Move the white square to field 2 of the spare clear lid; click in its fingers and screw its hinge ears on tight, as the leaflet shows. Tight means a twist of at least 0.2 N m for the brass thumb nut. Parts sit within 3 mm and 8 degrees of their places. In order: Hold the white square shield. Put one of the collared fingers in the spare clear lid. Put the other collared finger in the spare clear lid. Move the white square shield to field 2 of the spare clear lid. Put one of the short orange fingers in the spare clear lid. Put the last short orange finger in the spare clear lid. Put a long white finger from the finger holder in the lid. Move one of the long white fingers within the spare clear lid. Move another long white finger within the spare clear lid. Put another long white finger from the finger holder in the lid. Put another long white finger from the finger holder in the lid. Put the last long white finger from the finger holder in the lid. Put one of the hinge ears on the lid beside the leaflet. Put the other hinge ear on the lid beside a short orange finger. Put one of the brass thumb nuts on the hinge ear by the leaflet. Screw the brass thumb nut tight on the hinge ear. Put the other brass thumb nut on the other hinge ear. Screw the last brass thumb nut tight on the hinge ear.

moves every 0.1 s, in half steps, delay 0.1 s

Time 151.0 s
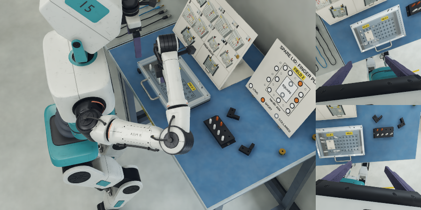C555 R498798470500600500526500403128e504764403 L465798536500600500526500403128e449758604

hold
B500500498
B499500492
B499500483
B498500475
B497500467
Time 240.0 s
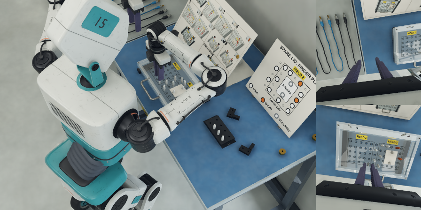C555 R488836522500600500546500411018e537774466 L461822587500600500546500411056e389772576

R500520500
R500512500
hold
hold
R500500500500500500482
hold
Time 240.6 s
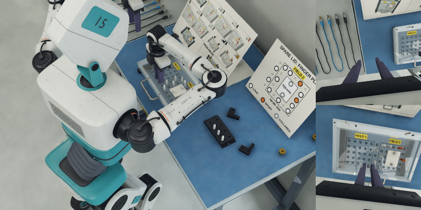C555 R488840522500600500546500411018e537775466 L461822587500600500546500411056e389772576

hold
hold
hold
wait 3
R500482500
R501460498
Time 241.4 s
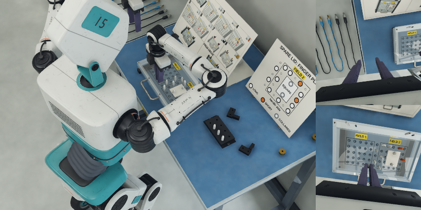C555 R488838522500600500546500411008e537775466 L461822587500600500546500411056e389772576

R504440493
R511436479e507460478
R527458448e527474450
R541488422
R543514420
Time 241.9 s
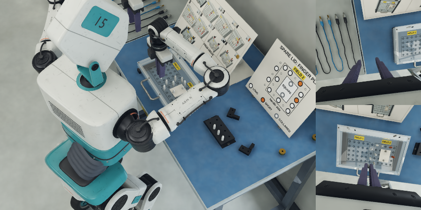C555 R492826515500600501546500411008e543769455 L461822587500600500546500411056e389772576

R534530434
R518542463
R505546488
R502534500
R500520500
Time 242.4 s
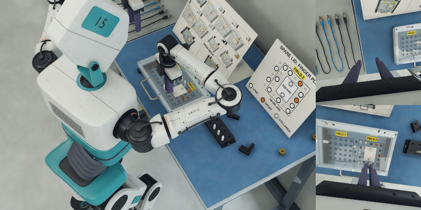C555 R498836503500600500546500411008e548775447 L461822587500600500546500411056e389772576

R500514500
R500512500
R500508500
hold
hold
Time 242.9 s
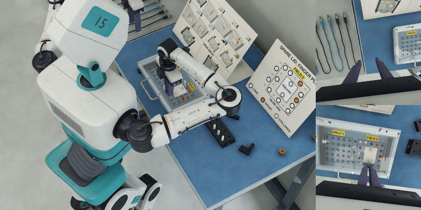C555 R498838503500600500546500411008e548776447 L461822587500600500546500411056e389772576

R500508500
R500514500
R500514500
R500512500
R500504500
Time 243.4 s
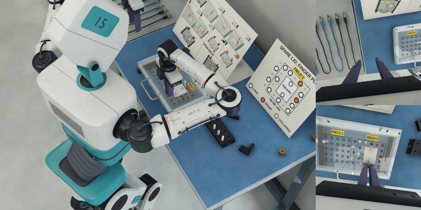C555 R498840503500600500546500411008e548776447 L461822587500600500546500411056e389772576

R500500500
R500498500
hold
hold
R500498500500500500515
R500498500500500500507
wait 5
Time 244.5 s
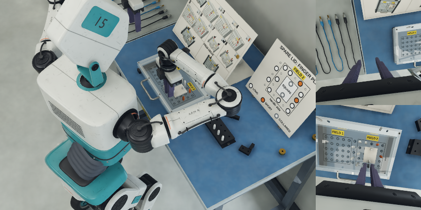C555 R498839503500600500546500411015e548776447 L461822587500600500546500411056e389772576

hold
R500488500
R500466500
R513458487
R539464464
R562476442500500500503
